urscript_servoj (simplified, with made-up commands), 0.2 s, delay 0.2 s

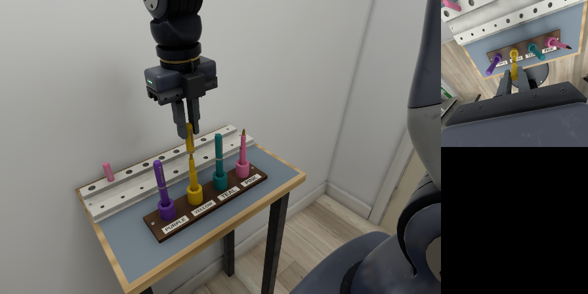R joints -7 25 95 0 60 7, 462 47 178, 0 0 -100, 0 -100 0, 15. Torso joints 517. Base. Camera 81 258 434, 66 -49 -57, -61 -79 -3
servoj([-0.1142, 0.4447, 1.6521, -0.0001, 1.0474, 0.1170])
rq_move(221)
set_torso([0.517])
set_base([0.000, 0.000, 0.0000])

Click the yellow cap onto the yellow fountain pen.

servoj([-0.1119, 0.4748, 1.6778, 0.0000, 0.9898, 0.1152])
rq_move(255)
set_base([0.000, 0.000, -0.0002])
